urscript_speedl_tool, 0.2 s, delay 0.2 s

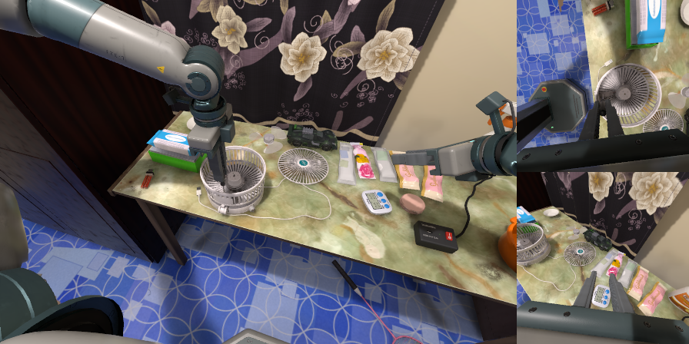R 345 400 402, -21 71 67, 95 0 30, 30. L -96 451 397, 0 100 0, 25 0 97, 14. Base. Head 17 48. Camera 614, 0 75 67, 100 0 0

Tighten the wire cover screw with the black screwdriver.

speedl(in_tool([0.000, 0.000, 0.000, 0.00, 0.00, 0.00]), a=5) # right
rq_move(195) # right
speedl(in_tool([0.000, 0.000, 0.000, 0.00, 0.00, 0.00]), a=5) # left
rq_move(254) # left
set_base([0.000, 0.000, 0.00])
set_head([0.00, 0.00])
